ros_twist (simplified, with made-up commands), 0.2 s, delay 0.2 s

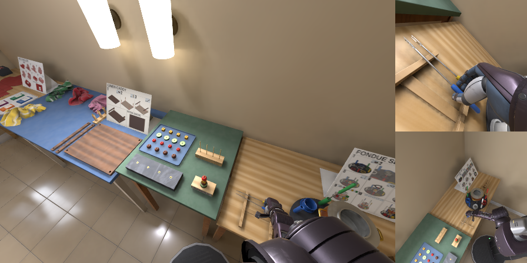R 227 -413 26, 1 -1 -100, 76 -65 2, 17, tips 13 24 105, 17 54 105, 3 53 105, -11 55 102, -23 56 91. Base. Head -17 47. Camera 124 -24 822, 65 -20 -73, -29 -96 0

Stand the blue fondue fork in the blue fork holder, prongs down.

twist: {linear: {x: 0.007, y: 0.005, z: 0.023}, angular: {x: 0.00, y: 0.00, z: 0.00}}
gripper: {position: 0.018}
thumb: {thumb_x: 0.000, thumb_y: 0.000, thumb_z: 0.000}
index: {index_x: 0.000, index_y: 0.000, index_z: 0.000}
middle: {middle_x: 0.000, middle_y: 0.000, middle_z: 0.000}
ring: {ring_x: 0.000, ring_y: 0.000, ring_z: 0.000}
little: {little_x: 0.000, little_y: 0.000, little_z: 0.000}
cmd_vel: {linear: {x: 0.000, y: 0.000}, angular: {z: 0.00}}
head: {pan: 0.00, tilt: 0.00}
